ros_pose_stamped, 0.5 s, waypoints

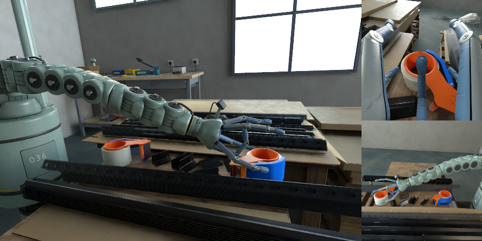R 897 285 78, 84 40 -37, 1 -70 -72, 131, tips 0 -100 191, 95 -31 192, 45 61 191, 23 -32 116, -65 -21 193. Camera 1040 -326 352, -55 79 -27, 83 56 -5
pose: {position: {x: 0.8967, y: 0.2853, z: 0.0784}, orientation: {x: -0.809, y: 0.180, z: -0.441, w: 0.345}}
gripper: {position: 0.1314}
thumb: {thumb_x: 0.0000, thumb_y: -0.1004, thumb_z: 0.1914}
index: {index_x: 0.0951, index_y: -0.0309, index_z: 0.1915}
middle: {middle_x: 0.0447, middle_y: 0.0615, middle_z: 0.1913}
ring: {ring_x: 0.0231, ring_y: -0.0319, ring_z: 0.1159}
little: {little_x: -0.0650, little_y: -0.0211, little_z: 0.1926}

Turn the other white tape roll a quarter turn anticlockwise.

pose: {position: {x: 0.9003, y: 0.2866, z: 0.0799}, orientation: {x: -0.803, y: 0.203, z: -0.450, w: 0.333}}
gripper: {position: 0.1318}
thumb: {thumb_x: 0.0000, thumb_y: -0.1001, thumb_z: 0.1915}
index: {index_x: 0.0950, index_y: -0.0309, index_z: 0.1916}
middle: {middle_x: 0.0451, middle_y: 0.0622, middle_z: 0.1911}
ring: {ring_x: 0.0227, ring_y: -0.0317, ring_z: 0.1164}
little: {little_x: -0.0683, little_y: -0.0225, little_z: 0.1914}
